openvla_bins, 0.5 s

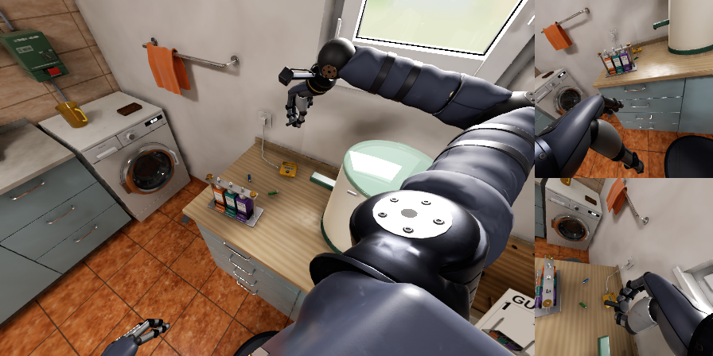R 86 -173 618, 0 69 73, -36 -68 64, 16, tips 14 31 124, 24 61 125, 6 62 125, -10 43 56, -22 42 50. L -263 417 476, 33 59 74, -7 80 -60, 96, tips 15 12 123, 21 -106 124, 4 -106 125, -13 -107 122, -28 -104 102. Base. Head -44 47. Camera 778, 0 -68 -73

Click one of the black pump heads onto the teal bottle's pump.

130 128 128 128 128 128 4 128 128 128 128 128 128 128 128 128 128 128 128 128 128 128 128 128 129 128 128 128 255 128 128 128 128 128 128 128 128 128 128 128 128 128 128 128 128 128 147 128 128
